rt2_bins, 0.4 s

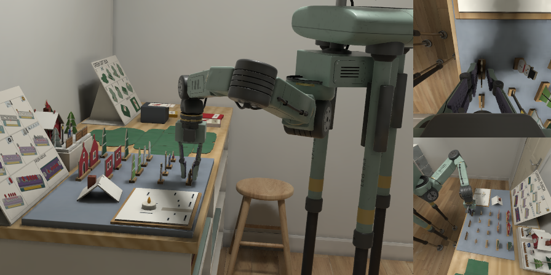R 518 -132 51, 0 0 -100, 93 -37 0, 20. Base. Camera 958 1400 516, -30 -93 -22, -96 29 5

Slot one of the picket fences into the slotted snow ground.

0 128 128 128 128 128 128 255 128 128 128
